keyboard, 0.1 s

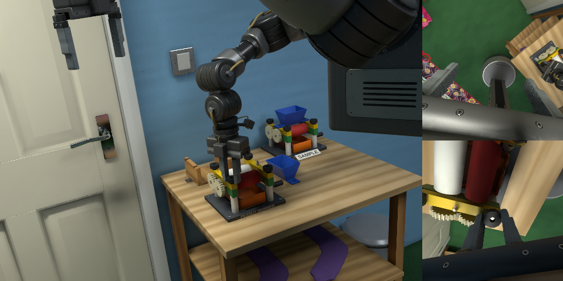R -1 491 1035, 0 100 0, 80 0 -60, 27. L -229 93 790, 0 100 0, 53 0 85, 110. Base. Camera 611, -4 34 94, 99 12 0

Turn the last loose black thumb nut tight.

R> e5 x9
